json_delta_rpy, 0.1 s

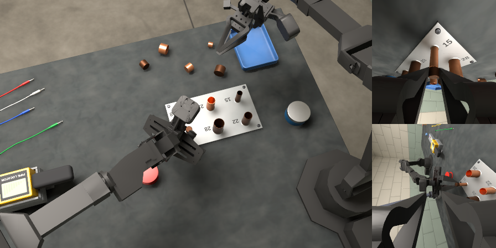R 420 -264 227, -50 80 -33, 29 -21 -93, 24. L 319 -150 65, 37 -52 -77, 81 58 0, 16. Camera 51 -53 859, 34 -11 -93, -32 -95 0

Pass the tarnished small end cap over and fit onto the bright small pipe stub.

{"left": {"position": {"x": 0.0, "y": -0.9, "z": 0.0}, "rotation": {"roll": -0.3, "pitch": -0.1, "yaw": -0.1}, "grip": 0.09}}
